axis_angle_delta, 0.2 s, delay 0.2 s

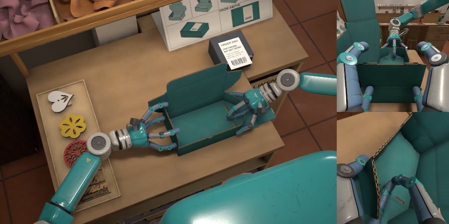R 412 -121 28, -3 85 -53, 100 3 -1, 126, tips 0 -61 122, 6 0 122, 0 85 117, -3 0 122. L 411 88 119, 4 -99 -11, -71 -11 70, 116, tips 0 62 123, 62 0 123, 0 -67 122, -68 0 122. Base. Camera -56 225 1168, 43 -13 -89, -33 -94 -2

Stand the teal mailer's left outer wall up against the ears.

right position: -0.1 0.3 0.0; rotation: 0.19 0.00 0.98 0.6; gripper: 11.8; thumb: 0.0 1.6 0.2; index: -1.2 0.0 -0.8; middle: 0.0 -2.7 1.1; ring: 1.4 0.0 -0.9
left position: -0.2 0.2 -0.4; rotation: -0.98 -0.03 -0.21 1.9; gripper: 9.6; thumb: 0.0 0.0 0.0; index: 0.0 0.0 -0.1; middle: 0.0 0.9 0.1; ring: 1.0 0.0 0.3
